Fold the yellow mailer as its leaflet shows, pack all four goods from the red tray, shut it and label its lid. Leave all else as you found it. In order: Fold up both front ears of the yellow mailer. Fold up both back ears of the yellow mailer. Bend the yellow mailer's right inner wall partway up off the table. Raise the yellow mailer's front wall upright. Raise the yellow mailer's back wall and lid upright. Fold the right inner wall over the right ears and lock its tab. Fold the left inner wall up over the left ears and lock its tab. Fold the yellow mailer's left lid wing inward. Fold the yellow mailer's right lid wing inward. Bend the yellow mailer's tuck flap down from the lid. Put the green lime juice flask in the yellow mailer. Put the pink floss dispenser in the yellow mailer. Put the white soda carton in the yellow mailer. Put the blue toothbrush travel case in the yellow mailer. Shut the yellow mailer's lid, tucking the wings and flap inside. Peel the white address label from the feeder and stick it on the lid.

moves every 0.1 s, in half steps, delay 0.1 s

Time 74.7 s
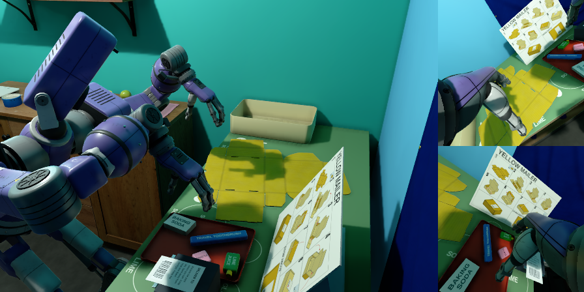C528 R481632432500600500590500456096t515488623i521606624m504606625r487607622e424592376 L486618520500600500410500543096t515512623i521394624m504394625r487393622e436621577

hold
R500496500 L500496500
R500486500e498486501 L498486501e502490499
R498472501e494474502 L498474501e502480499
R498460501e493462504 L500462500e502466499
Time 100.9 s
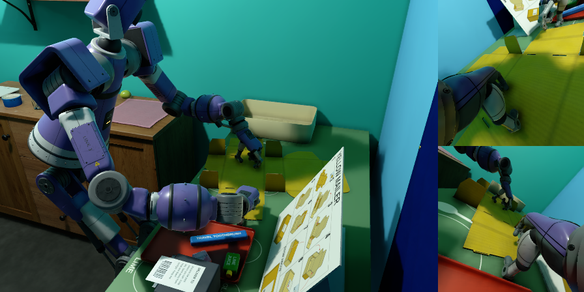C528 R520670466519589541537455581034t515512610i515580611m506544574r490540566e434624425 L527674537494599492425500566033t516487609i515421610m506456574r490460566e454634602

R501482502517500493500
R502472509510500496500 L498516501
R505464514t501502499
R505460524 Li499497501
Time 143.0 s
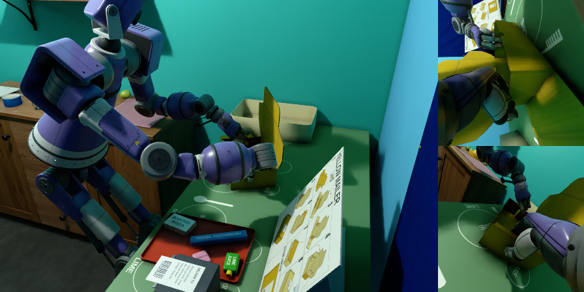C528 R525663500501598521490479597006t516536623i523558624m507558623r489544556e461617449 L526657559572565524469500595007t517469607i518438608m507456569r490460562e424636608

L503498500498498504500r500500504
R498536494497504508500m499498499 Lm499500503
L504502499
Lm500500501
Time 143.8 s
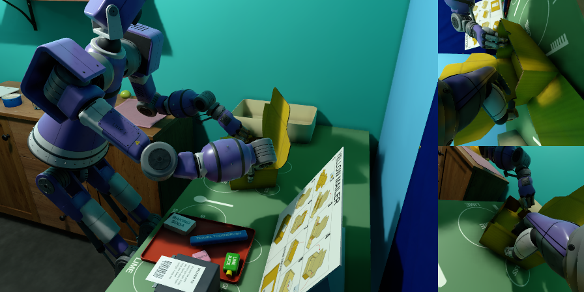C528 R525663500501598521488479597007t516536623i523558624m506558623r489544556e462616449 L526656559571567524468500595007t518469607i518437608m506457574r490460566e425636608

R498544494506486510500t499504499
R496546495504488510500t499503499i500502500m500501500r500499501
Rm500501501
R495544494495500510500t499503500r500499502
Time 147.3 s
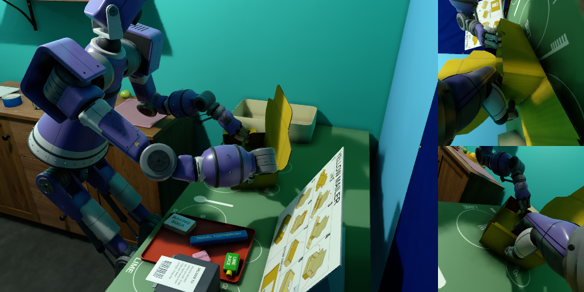C528 R526663499501596529491472595005t515536624i523556624m506556624r489544555e460617449 L526656559571567524468500595007t518469607i518437608m506457574r490460566e425636608

R495538504480502507500r500500501
hold
R496538498494502508500t501515495i499497499m500496499e504498505
Le499504496
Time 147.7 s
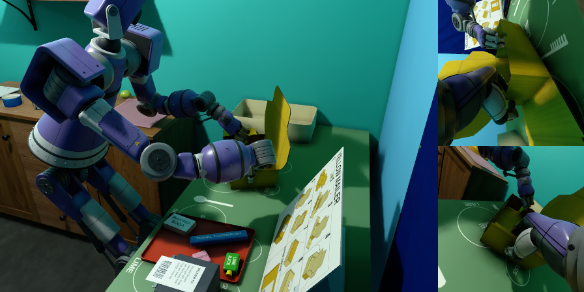C528 R526663500502598520492480598005t515536624i523556624m506556624r489544554e461617448 L526657559571567524468500595007t518469607i518437608m506457574r490460566e425636608

hold
hold
R496538495504494510500t501513496i500498499m500497499
R496538495509486511500t501511497i500499500m500498499
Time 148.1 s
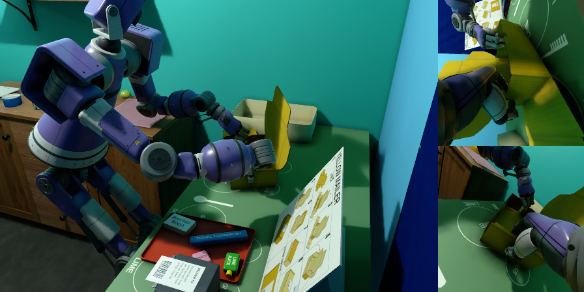C528 R526663500502598520491480598005t516536624i523556624m506556624r489544555e461616449 L526656559571567524468500595007t518469607i518437608m506457574r490460566e425637608

R496540495508484509500t500509498m500499500
R497542497504486510500t500507498i500499500
R496542498i500499500m500499500r500499502
R496542498495500510500t499506499m500500499r500499503
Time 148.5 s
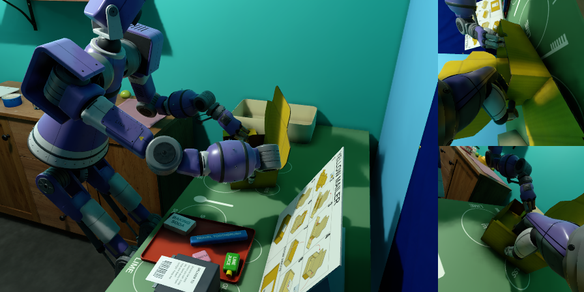C528 R526663500499597526480474595006t516536624i523558625m506556624r489544555e465613453 L526656559571567524468500595007t518469607i518437608m506457574r490460566e425636608

R495542497t499506499i500500499
R495542497495502510500t499505499r500499504
Rm500500501
Ri500499500
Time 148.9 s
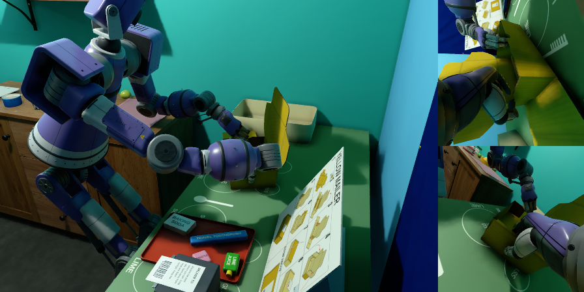C528 R526664500500597525479476595007t516536625i524559624m506557624r489544556e465613453 L526656559571567524468500595007t518469607i518437608m506457574r490460566e425637608

R495538494494504511500t500506498i500498500m500499500r501498504 L504500502500500503500t500503500i500497500
R496528495485512510500t500511496i499496499m500496498r501498503 L502494509493500514500t499508501i499492500
R497518497477522510500t500514495i499494498m500495497r500499501 L499486517486500523500t498512500i498487500
R492510491474526507500 L497480521483500529500t498514502i498486502
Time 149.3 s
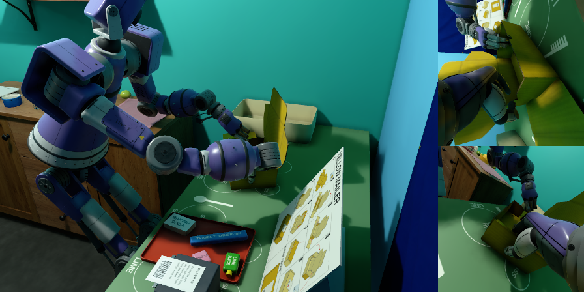C528 R526663500500598519485481597006t515537624i523559625m506558625r490543557e463615450 L526656560566572521468501595015t517474607i517431608m506457574r490460566e428634611

R486506481477524507500r500500499 L497480521484500530500
R474504461481522506500m499493497 L494480521482500531500i499496502
R467504447486520505500t502513496 L494482521482500531500
R463504442488518505500t503514495i499496499 L498486515484502530500
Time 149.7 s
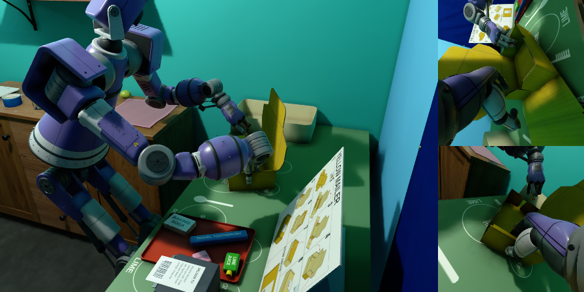C528 R522663494501600504501496600005t514538624i523557624m506558625r490543555e456618440 L524652565548587511467507594033t516486609i515420610m506457574r490460566e434628619

R464504441487516503500 L499490511484506530500e533482511
R465502445487516503500 L503496503484508530500
R468502448487516503500 L507500496485510529500
R479502467 L509506489485514529500
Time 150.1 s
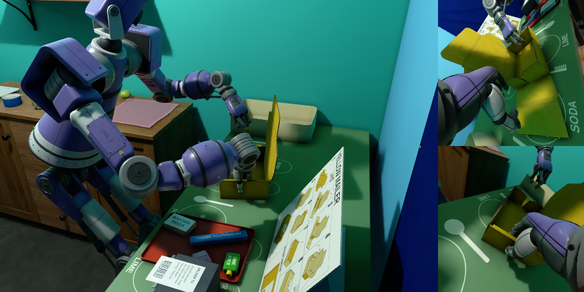C528 R515663482500600495514505599005t515538624i523558625m506558624r490543555e447619430 L523650566528596498469511595033t516486609i515420611m506457574r490460566e443624620

L512510484486516526500
Rm500495498 L514514482486518526500
L513514481487516522500
L508508488492510512500
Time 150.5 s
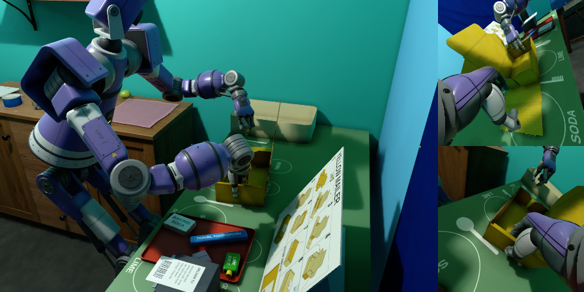C528 R513663479499600493516507598005t516537624i523558625m506557624r490543556e446619429 L525652562507599485479516596033t516486609i515420611m506457574r490460566e453624616

L502502496497504505500
hold
L500502500
R500500500t501511497i500496499m500497499
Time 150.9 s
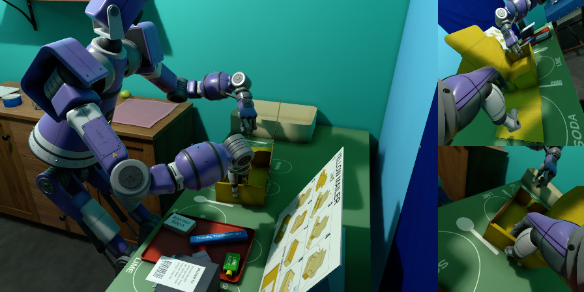C528 R513663479499600493516507598005t516537624i523558625m506557624r490543556e446619429 L526653561503598483481517597033t516486609i515420611m506457574r490460566e455624615

R500496500t500504499i500499500m500499500
R499492498t500499500i500501500m500501500
R500490497500502500500m500501500
R502486499500504500500t500499500i500502500m500502500
R500468500504510499500t500498500i500503500m500502500
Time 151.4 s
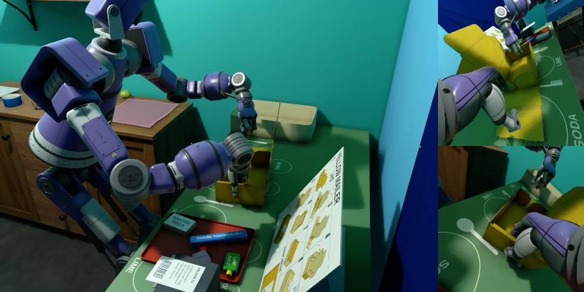C528 R513662479499600493517507598009t515535625i523559625m506559625r490543556e446618428 L526653561503598483481517597033t516486609i515420611m506457574r490460566e455624615

R501448502507518499500t500493500i500506500m500506500r500499502
R502442506509526498500t500488499i500511500m500511500r500499505e490488480
R505446514507532496500t500484500i500515501m500516501r500499505 L501502502500498500500
R508466525504536499500t500483500i500518501m500518501r500499506 L511510509503484500500
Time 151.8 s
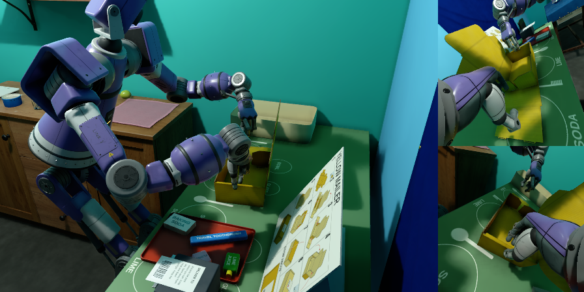C528 R513651480500600498532502595027t515526624i523569625m506568625r490542559e444616424 L526653561503598483481517597033t516486609i515420611m506457574r490460566e455624615

R512490538503534500500t500482500i500518500m500518500r500499505 L522520516503470500500
R514502546500534500500t500486500r500499504 L527524519501464502500
R514508546500536500500m500507500 L527524519501464502500
R513522545502534499500r500500501 L527524519503464500500
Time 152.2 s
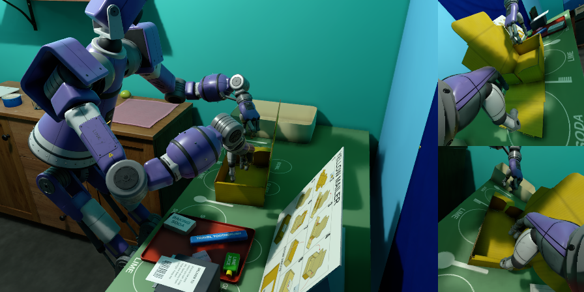C528 R516648489499600499556501583067t515506625i523588625m506588625r490540565e446619429 L530657564505599485460516591033t516486609i515420611m506457574r490460566e452625615

R512540538502530499500 L524524519504464502500
R507566523500518500500 L526524517504462502500
R502582509 L527524519503464500500
R500576500 L527524519503464500500
